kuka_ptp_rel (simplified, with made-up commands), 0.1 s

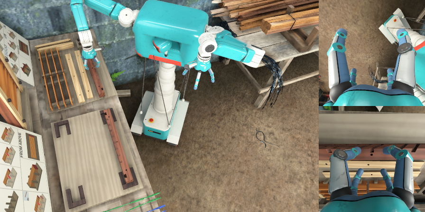R joints 58 112 -69 135 96 -67 44, 289 -438 91, 1 0 -100, 99 -11 1, 68, tips 0 -40 123, 40 0 123, 0 41 123, -41 0 123. L joints 101 64 -56 100 -66 113 -25, 414 236 343, 0 0 -100, 0 -100 0, 126, tips 0 73 123, 73 0 123, 0 -73 123, -73 0 123. Torso joints 387. Base. Camera 1294 231 1253, -58 -12 -81, -28 96 6

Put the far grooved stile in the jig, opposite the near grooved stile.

R: GRIP(68.5)
